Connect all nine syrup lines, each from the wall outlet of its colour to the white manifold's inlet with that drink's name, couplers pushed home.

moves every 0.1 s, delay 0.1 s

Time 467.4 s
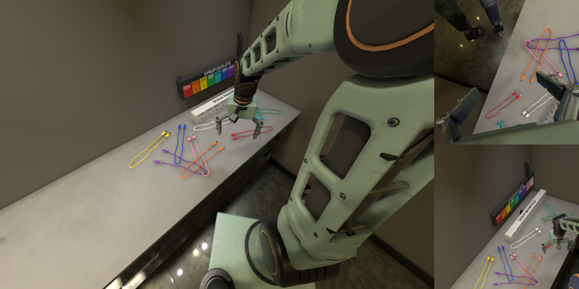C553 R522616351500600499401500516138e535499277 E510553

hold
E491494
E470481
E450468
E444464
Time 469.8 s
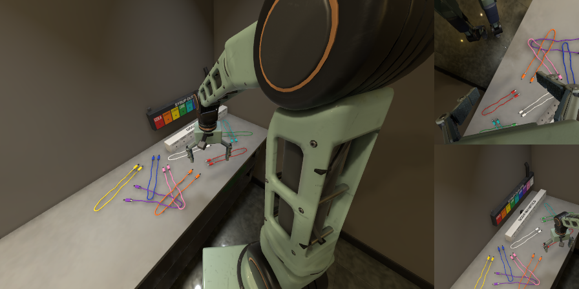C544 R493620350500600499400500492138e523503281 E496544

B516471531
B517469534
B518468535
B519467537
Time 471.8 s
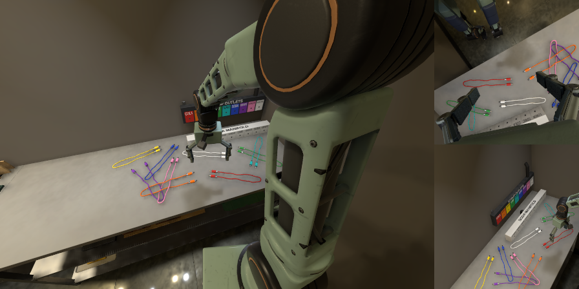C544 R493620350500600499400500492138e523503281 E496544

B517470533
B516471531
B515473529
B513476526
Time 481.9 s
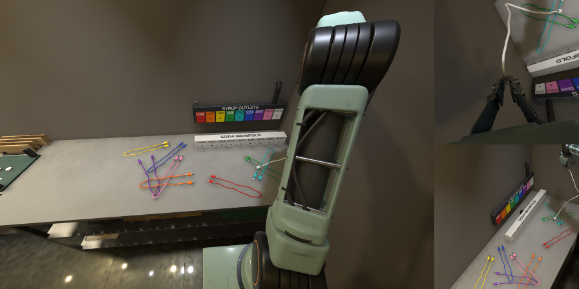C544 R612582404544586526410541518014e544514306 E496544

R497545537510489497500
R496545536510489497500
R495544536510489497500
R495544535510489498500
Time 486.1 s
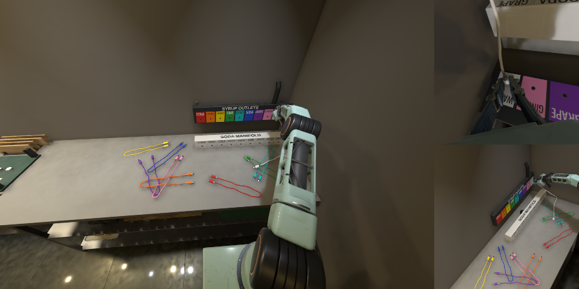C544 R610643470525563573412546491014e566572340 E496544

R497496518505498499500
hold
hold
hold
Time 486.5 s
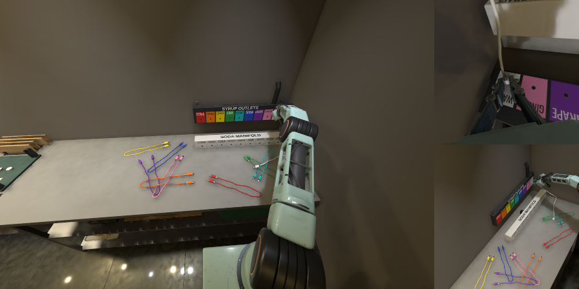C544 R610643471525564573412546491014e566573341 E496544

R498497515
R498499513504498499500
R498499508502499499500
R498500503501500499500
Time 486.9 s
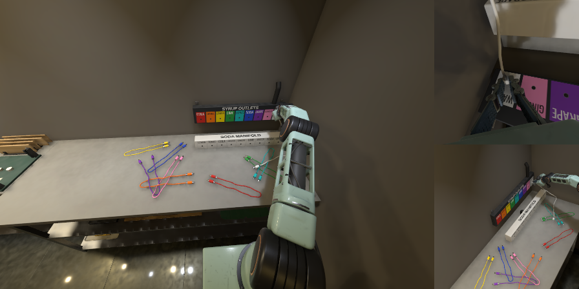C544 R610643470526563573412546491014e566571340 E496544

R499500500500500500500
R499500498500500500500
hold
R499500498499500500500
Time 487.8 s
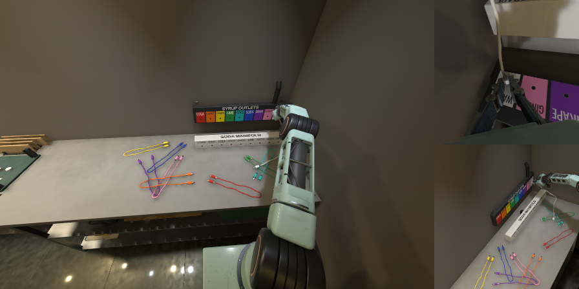C544 R610643469527563573412547491014e565570339 E496544

hold
hold
R500499498
R497492489499498501500
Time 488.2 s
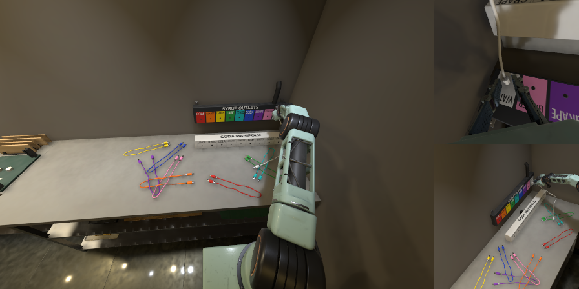C544 R610643469527563573412547491029e565569339 E496544

R494485478498495501500
R489480469493492502500
R485479465488490502500
R484481468485490501500
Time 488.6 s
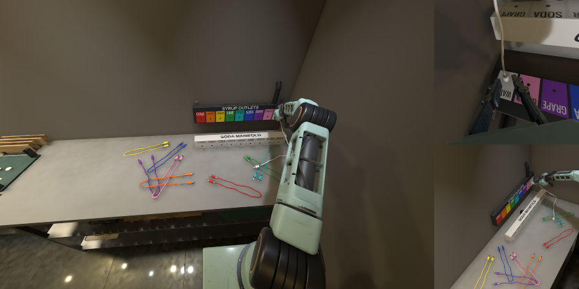C544 R606636459519568570412544481029e571552330 E496544

R484485472483490500500
R483490474484488499500
R483493472486486499500
R483497470489483501500
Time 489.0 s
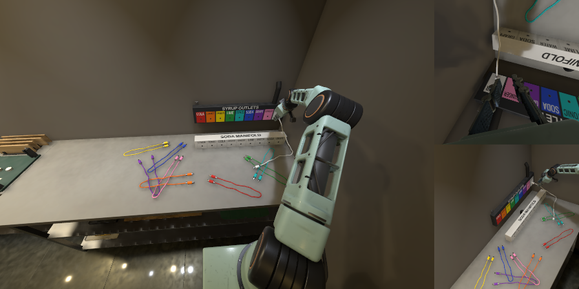C544 R600630446510582556418539458029e573545325 E496544

R482501471492481503500
R483506471495481504500
R483508472497481505500
R483509473498481506500
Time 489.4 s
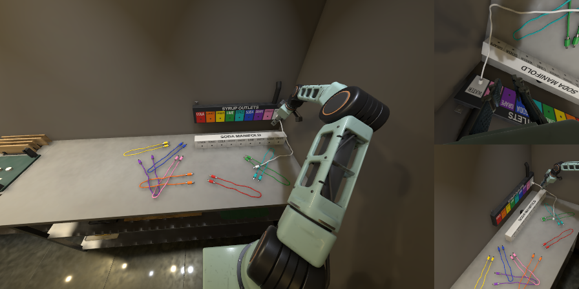C544 R592630434493587548432531434029e581542317 E496544

R484511474498481507500
R484512475498482507500
R484512475499482508500
R484513475498481508500
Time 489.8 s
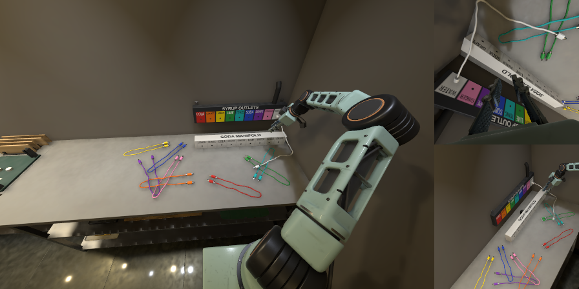C544 R585634423472586542450524417029e591546311 E496544

R485514475497481507500
R485516475497481506500
R485517476496482505500
R487519476495482504500
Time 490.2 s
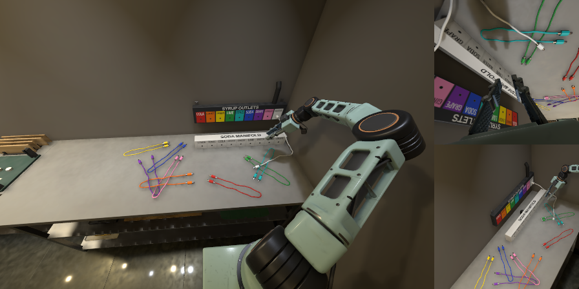C544 R578641412454584529473518405029e597554310 E496544

R487520478495482503500
R487523478495481501500e501522510
R488525478495481499500
R489526480495481498500
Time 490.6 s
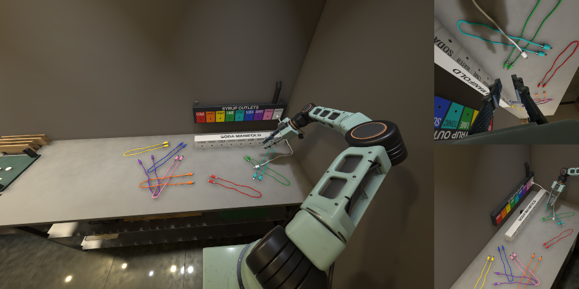C544 R573650402446584509500511401029e598563314 E496544

R489527481495482497500
R490527482495483497500
R491525484496484497500
R494522489497487497500
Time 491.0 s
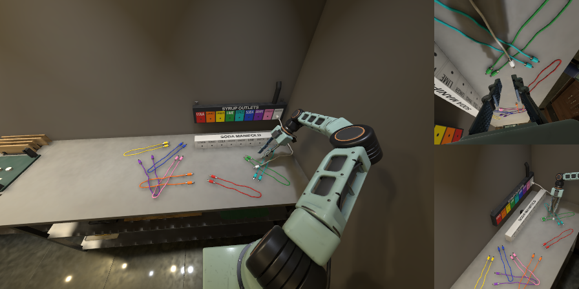C544 R568662394449586489527503404029e594570321 E496544

R496518493498490497500
R499511497
hold
R500500500500500500500
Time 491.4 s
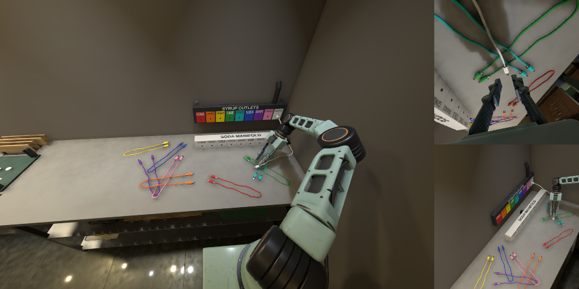C544 R567668391454587481538500407029e591572324 E496544

hold
R499501500500500500493
R499509498
R499519497
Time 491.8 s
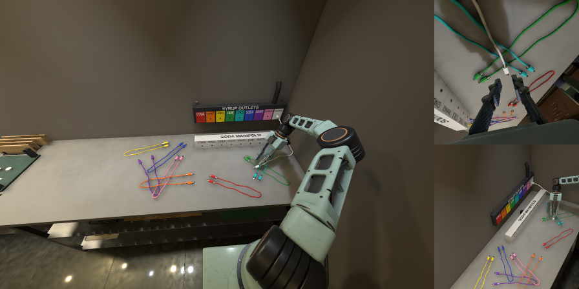C544 R566669391454587481538500408026e591573324 E496544

R499522497
R499520499500501500500
R500516499
R500513499
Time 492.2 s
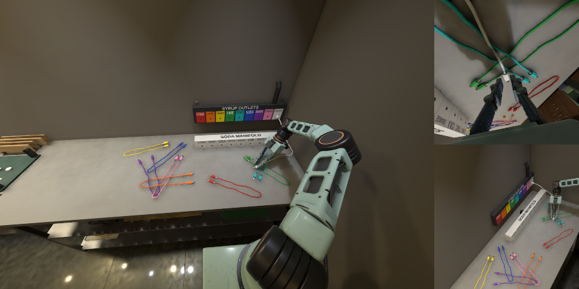C544 R566677390453586481537500407022e592578325 E496544

R500507500
hold
hold
R500503501500500500477
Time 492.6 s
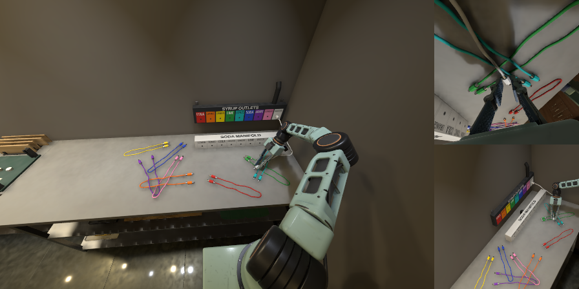C544 R566679390453586481537500407022e591579325 E496544

hold
hold
R500503501
hold
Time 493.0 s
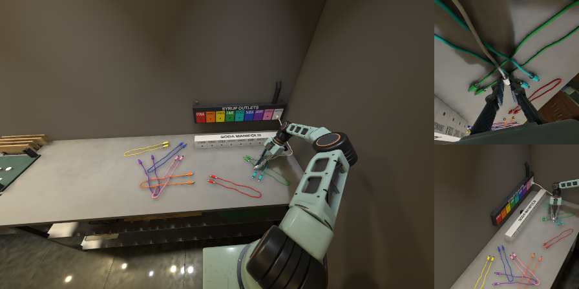C544 R566679390453586481537499407016e591579325 E496544

hold
hold
hold
R500493501501505500500
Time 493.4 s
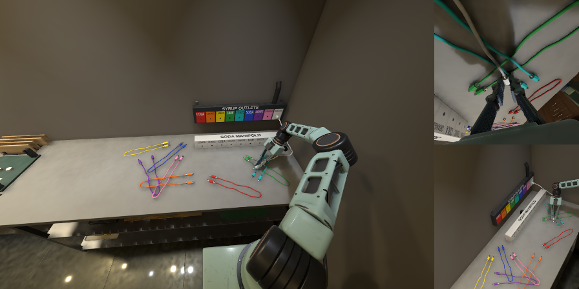C544 R566679390453586481537499407015e591579325 E496544

R500484501501510500500
R500477502500514501500
R501476503500517501500
R502479504500519501500
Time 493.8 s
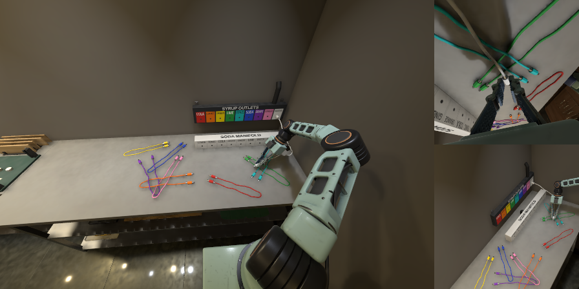C544 R566672391451586489522500402015e595570319 E496544

R503483505500519501500
R504486506500519501500
R504487507500519501500
R504488507500519501500
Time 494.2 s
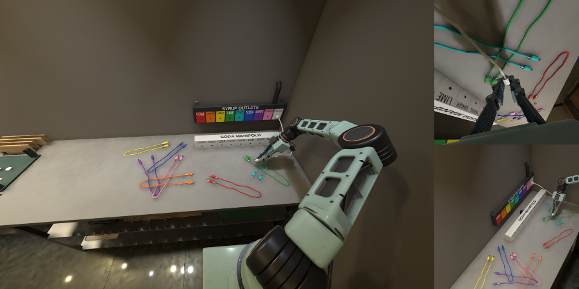C544 R567665393449586504493500400015e598561313 E496544

R504489507500518501500
R504489507500519501500
R504489507501519501500
R504491507501519501500
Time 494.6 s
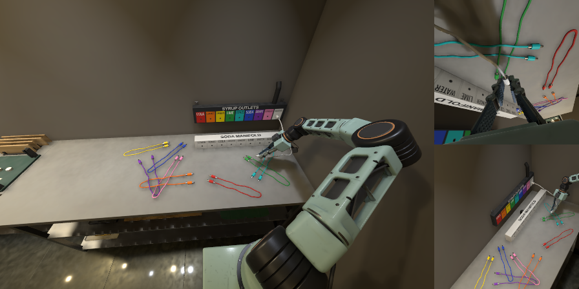C544 R569660396451585518465500406015e599554307 E496544

R504491508501519501500
R504492509500519501500
R505493508500519500500
R505494509501519500500
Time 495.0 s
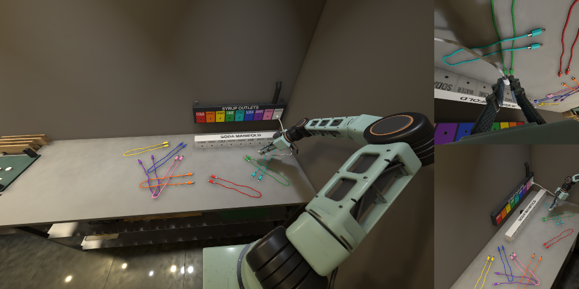C544 R571656400457584532440499420015e597547304 E496544

R505495509501519501500
R506497510501519501500
R506499511501519500500
R506501511501519500500
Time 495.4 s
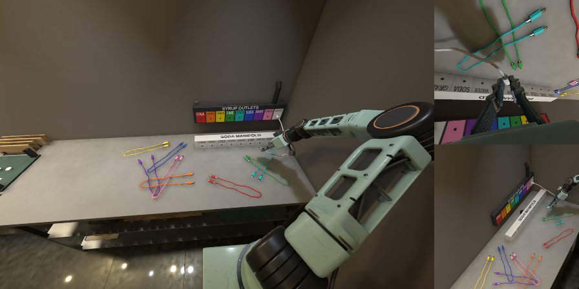C544 R573655404467584544420499441015e593541304 E496544

R507503512501519500500
R507507514501519500500
R506511516501519500500
R504518520501518500500
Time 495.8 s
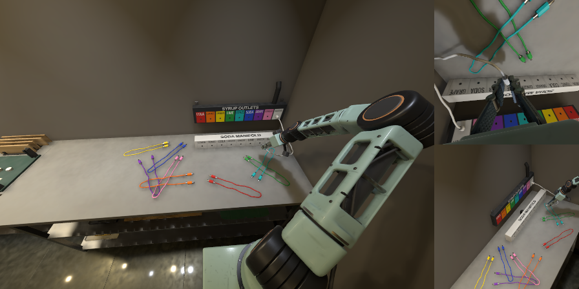C544 R576657410481583552406500466015e587539310 E496544

R503524522501517500500
R502529523500515500500
R501530523500513500500
R500527520501510499500
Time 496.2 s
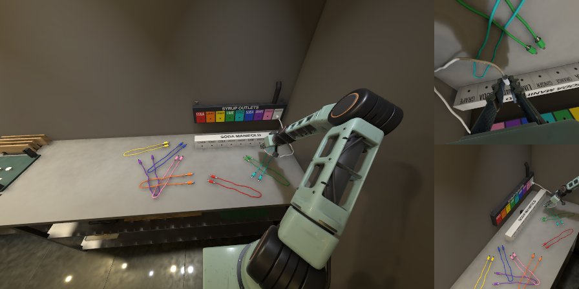C544 R577668419493583556401499489015e578546322 E496544

R500522516501508499500
R499512508
R499504502
hold
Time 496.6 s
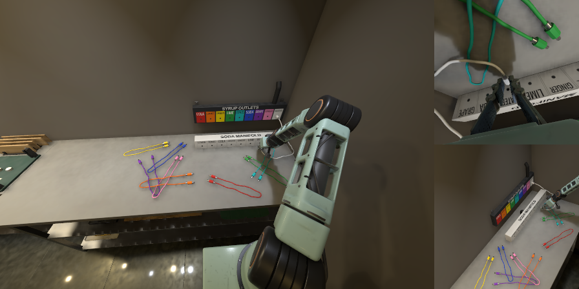C544 R577676424499582557400500499015e573550328 E496544

hold
hold
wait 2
R501500499500501500500
hold
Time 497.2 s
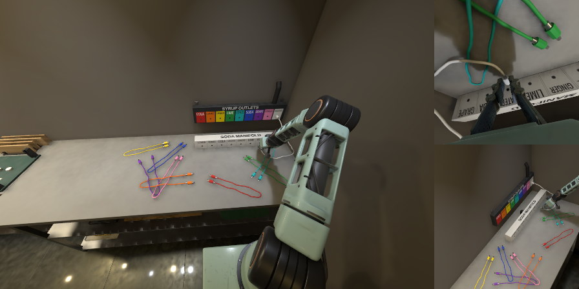C544 R577676424499582557400500499015e573550328 E496544

hold
hold
R504498508
R508497515500499501500
R505499514
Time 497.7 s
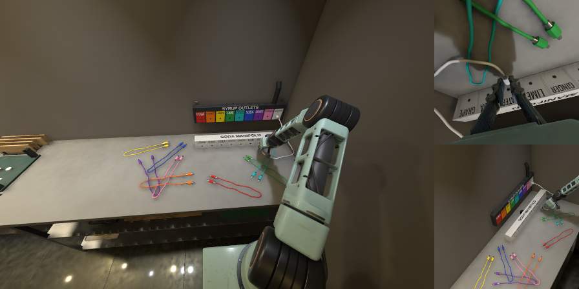C544 R579675427499582557400499499015e573552329 E496544

R501500510
R499499510
R499500510
R500500507
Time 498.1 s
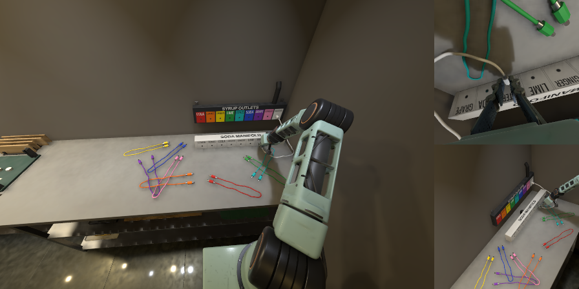C544 R579675431498583556400498498015e572554331 E496544

hold
hold
R500500506505499500500
R500499509507499500500
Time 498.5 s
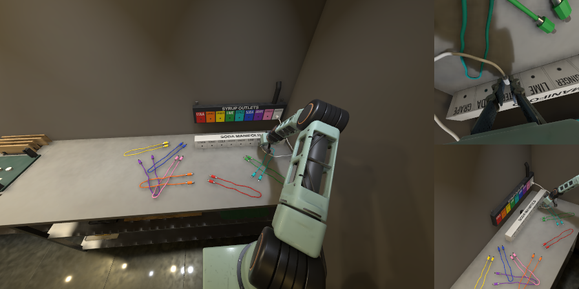C544 R579675432498583556400498498015e573555330 E496544

R500498509506499500500
hold
hold
R500497505501500500500
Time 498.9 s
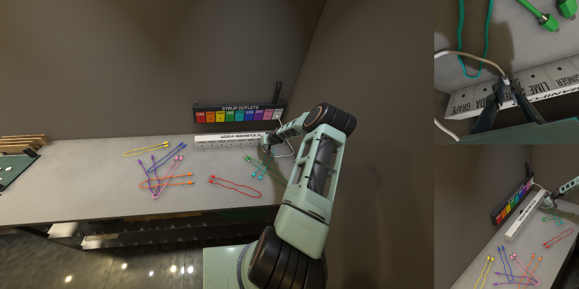C544 R579676433497580560400498497015e576556329 E496544

R500498503500500500500
R500498502500500499500
R500499500500500499510
R500499500500500500506
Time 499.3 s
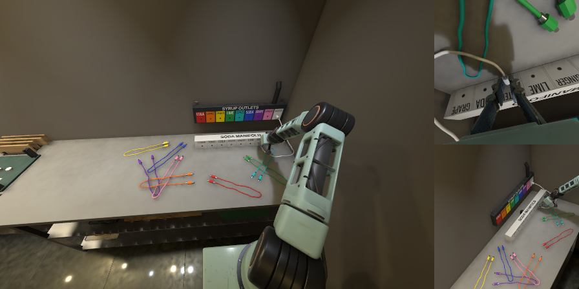C544 R579676433497581559400499497015e575556330 E496544

hold
hold
R500501500499500500500
R500501500494498499500
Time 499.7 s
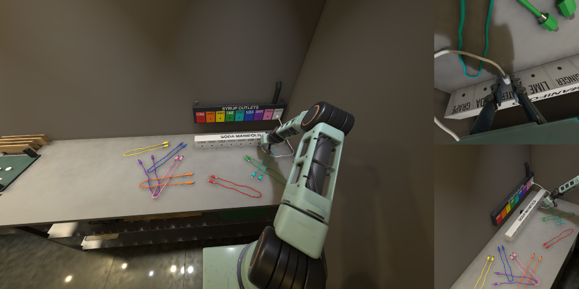C544 R579675433497581559400499497021e574556330 E496544

R500501500489496499500
R500500500492497499500
R500500499
hold
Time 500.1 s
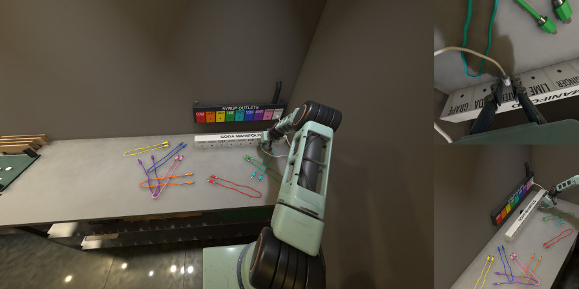C544 R580676432496587550400499493021e569556333 E496544

hold
hold
R500500500500500500478
hold
hold
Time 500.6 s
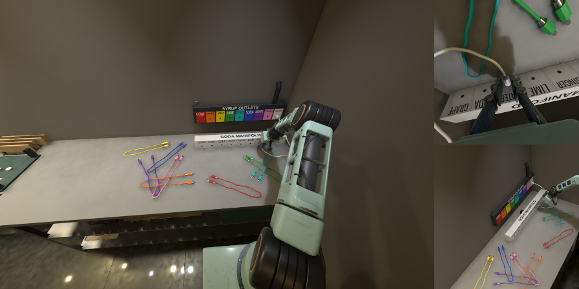C544 R579676432496587550400499493019e569556333 E496544

hold
hold
hold
hold
